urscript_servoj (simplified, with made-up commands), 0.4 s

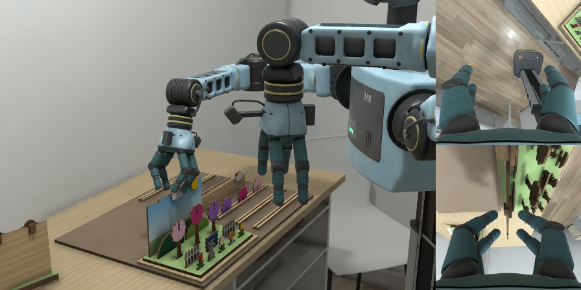R joints 86 49 -87 101 -89 69 89, 523 -134 167, 18 32 -93, -80 60 5, 31, tips 19 -24 131, 19 24 131, -19 22 131, -19 -22 131. L joints 0 124 20 119 -51 89 -56, 363 305 335, 0 0 -100, 0 -100 0, 112, tips 19 66 131, 19 -66 131, -19 -66 131, -19 66 131. Torso joints 746. Base. Camera 569 1188 676, -11 -95 -30, -99 12 -1
right: servoj([1.5003, 0.8637, -1.5164, 1.7665, -1.5591, 1.2048, 1.5505])
right: rq_move(183)
right: set_thumb([0.019, -0.024, 0.131])
right: set_index([0.019, 0.024, 0.131])
right: set_middle([-0.019, 0.022, 0.131])
right: set_ring([-0.019, -0.022, 0.131])
left: servoj([0.0014, 2.1616, 0.3447, 2.0707, -0.8961, 1.5505, -0.9723])
left: rq_move(0)
left: set_thumb([0.019, 0.066, 0.131])
left: set_index([0.019, -0.066, 0.131])
left: set_middle([-0.019, -0.066, 0.131])
left: set_ring([-0.019, 0.066, 0.131])
set_torso([0.746])
set_base([0.000, 0.000, 0.0000])

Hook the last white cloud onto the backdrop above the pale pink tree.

right: servoj([1.5293, 1.1174, -1.4628, 1.9455, -1.4879, 1.2685, 1.4770])
right: rq_move(184)
right: set_middle([-0.019, 0.024, 0.131])
right: set_ring([-0.019, -0.023, 0.131])
left: servoj([0.0030, 2.1614, 0.3449, 2.0722, -0.8957, 1.5508, -0.9710])
